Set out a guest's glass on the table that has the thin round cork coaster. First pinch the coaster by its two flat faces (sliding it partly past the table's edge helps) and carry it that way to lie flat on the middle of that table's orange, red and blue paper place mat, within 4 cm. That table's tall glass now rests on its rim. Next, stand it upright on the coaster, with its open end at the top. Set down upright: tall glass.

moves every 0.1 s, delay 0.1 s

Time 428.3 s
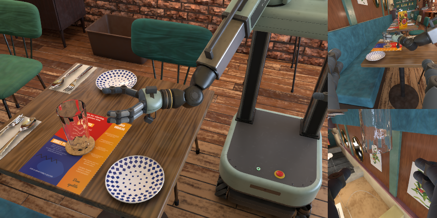C539 R458634421404488475525501403104t500439645i512560647m488560646e530630454 L591614387401507514516521597126t500575645i512426647m488426647e655603402

hold
hold
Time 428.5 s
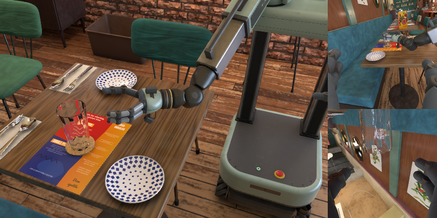C539 R458634421404488475525501403104t500439645i512560647m488560646e530630454 L591614387401507514516521597126t500575645i512426647m488426647e655603402

hold
hold
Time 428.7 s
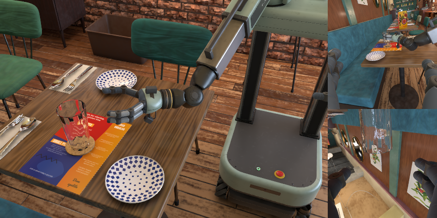C539 R458634421404488475525501403104t500439645i512560647m488560646e530630454 L591614387401507514516521597126t500575645i512426647m488426647e655603402

done
